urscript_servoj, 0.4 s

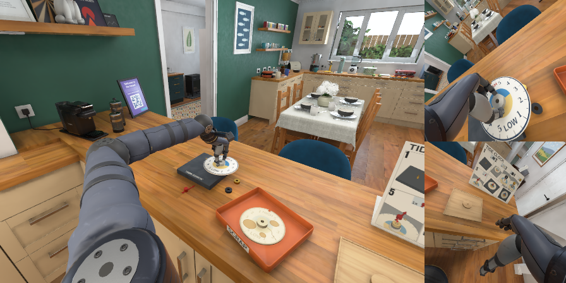R joints 116 29 -82 135 85 -98 105, 368 -50 243, 0 0 -100, 100 0 0, 96, tips 15 -12 123, 21 106 124, 4 106 125, -13 107 122, -28 104 102. L joints 100 93 -100 81 80 -54 16, 471 673 106, 0 0 -100, -90 -43 0, 19, tips 15 -22 124, 15 -67 125, 6 -45 63, -10 -43 56, -22 -41 51. Torso joints 742. Camera 95 80 549, 44 78 -45, 87 -49 0
servoj([2.0227, 0.5036, -1.4374, 2.3524, 1.4769, -1.7167, 1.8311]) # right
rq_move(0) # right
set_thumb([0.015, -0.012, 0.123]) # right
set_index([0.021, 0.106, 0.124]) # right
set_middle([0.004, 0.106, 0.125]) # right
set_ring([-0.013, 0.107, 0.122]) # right
set_little([-0.028, 0.104, 0.102]) # right
servoj([1.7419, 1.6241, -1.7456, 1.4079, 1.3924, -0.9423, 0.2861]) # left
rq_move(205) # left
set_thumb([0.015, -0.022, 0.124]) # left
set_index([0.015, -0.067, 0.125]) # left
set_middle([0.006, -0.045, 0.063]) # left
set_ring([-0.010, -0.043, 0.056]) # left
set_little([-0.022, -0.041, 0.051]) # left
set_torso([0.742])

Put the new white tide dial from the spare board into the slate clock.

servoj([2.0228, 0.5049, -1.4372, 2.3534, 1.4773, -1.7168, 1.8308]) # right
servoj([1.7042, 1.5567, -1.7291, 1.0130, 1.7317, -0.9180, -0.2432]) # left
rq_move(245) # left
set_thumb([0.015, -0.034, 0.122]) # left
set_index([0.017, -0.057, 0.123]) # left
set_little([-0.021, -0.041, 0.052]) # left
